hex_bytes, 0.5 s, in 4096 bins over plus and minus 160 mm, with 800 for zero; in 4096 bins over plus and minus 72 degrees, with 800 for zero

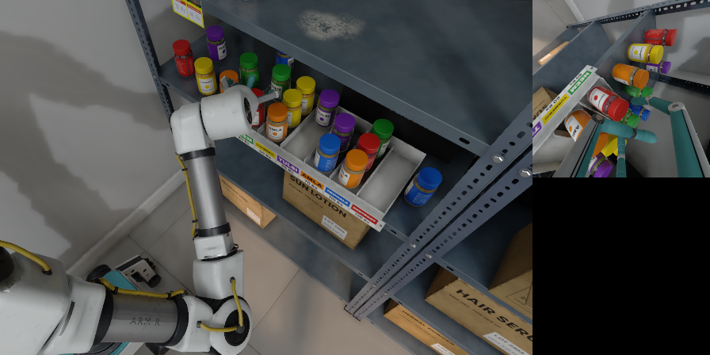R -47 665 643, 7 64 76, 30 -74 60, 82, tips 0 54 154, 25 14 199, -52 30 200. Base. Camera 1573, 0 85 52, 100 0 0

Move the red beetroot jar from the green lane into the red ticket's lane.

7F37DD83680A80C80287C800800800800800800800800800800800800
